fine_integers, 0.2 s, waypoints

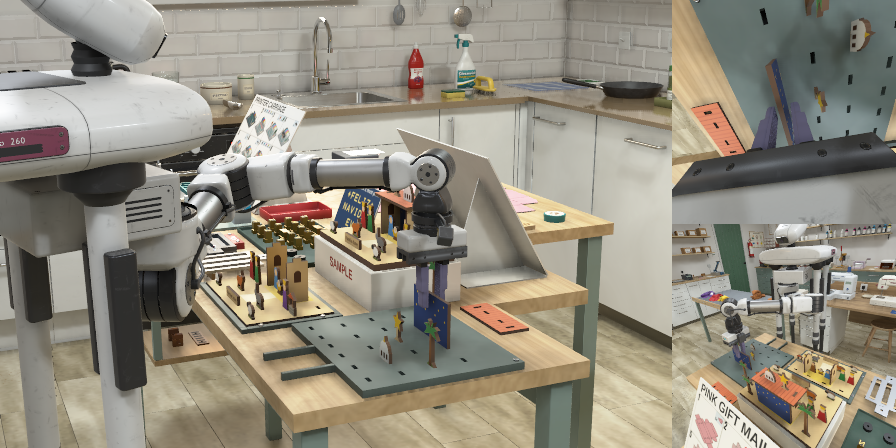R 736 -36 933, 0 0 -100, -97 25 0, 20. Base. Camera -355 -1253 1483, 57 78 -25, 81 -59 -1
73613,-3588,93251,19250,-24784,40,2018,0,0,0

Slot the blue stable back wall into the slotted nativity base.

73691,-3593,92853,19261,-24773,49,2018,7,-13,2
